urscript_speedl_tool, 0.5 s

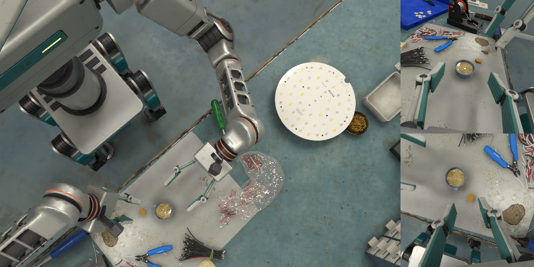R -197 934 -76, 34 93 -11, -36 2 -93, 44. L -57 955 -29, -65 45 -61, -68 0 73, 84. Camera 1039, 0 99 15, 100 0 0

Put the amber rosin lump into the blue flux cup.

speedl(in_tool([-0.001, 0.000, 0.011, -0.01, 0.00, 0.01]), a=5) # right
rq_move(176) # right
speedl(in_tool([-0.002, -0.002, 0.009, -0.02, 0.00, 0.01]), a=5) # left
rq_move(106) # left
